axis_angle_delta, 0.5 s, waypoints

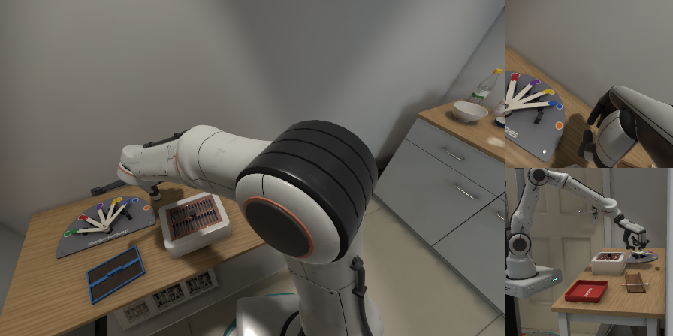R 506 460 87, 5 3 -100, 92 38 6, 3, tips 25 49 154, 25 84 157, 9 62 105, -14 57 94, -30 56 84. Base. Camera 22 153 671, 70 -4 -71, -6 -100 0

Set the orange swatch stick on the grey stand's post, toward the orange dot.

position: 7.0 -12.6 -0.1; rotation: -0.02 0.01 -1.00 33.7; gripper: 0.2; thumb: -0.1 0.0 0.0; index: 0.0 -0.1 0.0; middle: 0.0 0.0 0.0; ring: 0.0 0.0 0.0; little: 0.0 -0.1 0.1
base: 0.0 0.0 0.0
